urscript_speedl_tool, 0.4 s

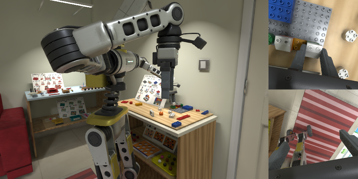R 100 92 472, 0 100 0, -31 0 -95, 110. L 327 367 1329, 16 96 -24, -81 -1 -58, 30. Base. Camera 442, 0 18 98, 100 2 0

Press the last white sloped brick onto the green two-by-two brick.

speedl(in_tool([0.000, 0.000, 0.000, 0.00, 0.00, 0.00]), a=5) # right
rq_move(0) # right
speedl(in_tool([-0.005, -0.006, 0.019, 0.01, 0.00, -0.02]), a=5) # left
rq_move(255) # left
set_base([0.000, 0.000, 0.000])
